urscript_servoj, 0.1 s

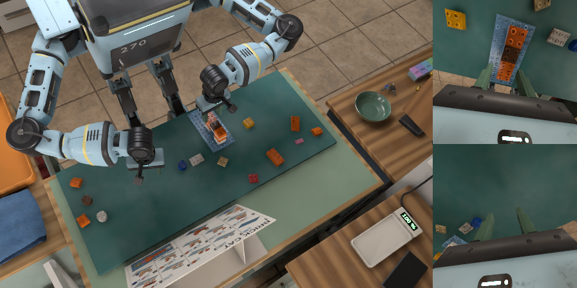R joints 95 42 -78 106 -103 93 -95, 479 -193 898, 0 1 -100, -40 -92 -1, 48. L joints 102 32 -90 119 -101 90 -90, 391 98 901, 0 0 -100, 6 -100 0, 49. Torso joints 439. Base. Camera 981 -294 2019, -38 27 -88, 51 86 4
servoj([1.6543, 0.7307, -1.3622, 1.8430, -1.7918, 1.6186, -1.6518]) # right
rq_move(143) # right
servoj([1.7769, 0.5581, -1.5642, 2.0766, -1.7604, 1.5692, -1.5644]) # left
rq_move(141) # left
set_torso([0.439])
set_base([0.000, 0.000, 0.0000])

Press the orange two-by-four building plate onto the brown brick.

servoj([1.6540, 0.7296, -1.3627, 1.8423, -1.7922, 1.6186, -1.6516]) # right
servoj([1.7990, 0.6283, -1.5200, 2.0767, -1.7160, 1.5970, -1.4331]) # left
set_base([0.000, 0.000, -0.0002])
